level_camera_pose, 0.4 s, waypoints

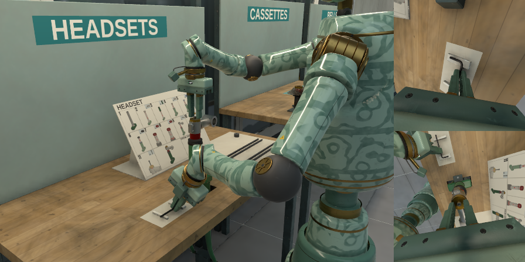R -10 290 1096, -1 100 -1, -79 0 61, 21. L -70 530 920, -41 86 31, 68 51 -52, 4. Base. Camera 1349, 0 30 95, 100 1 0
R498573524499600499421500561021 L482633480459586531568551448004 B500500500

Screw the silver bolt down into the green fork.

R497573524499600499421500561000 L482633480459586531568551447000
